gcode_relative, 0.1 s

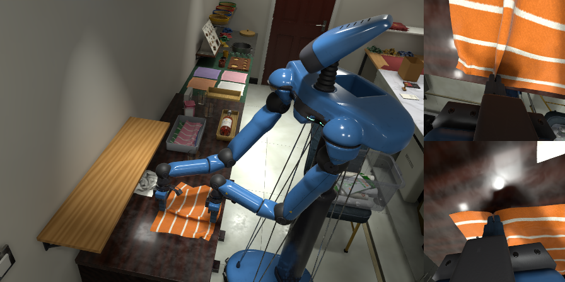R 636 -177 37, 5 10 -99, -50 -86 -11, 3. L 412 -45 37, 5 10 -99, -50 -86 -11, 2. Base. Camera 823 941 1247, -29 -77 -57, -95 30 7

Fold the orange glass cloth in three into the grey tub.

T1 G91 G1 X0.4 Y1.1 Z6.7 A1.8 B-0.8 C-1.4 S5.0
T2 G91 G1 X4.8 Y6.8 Z7.8 A1.4 B-1.4 C-1.7 S2.9
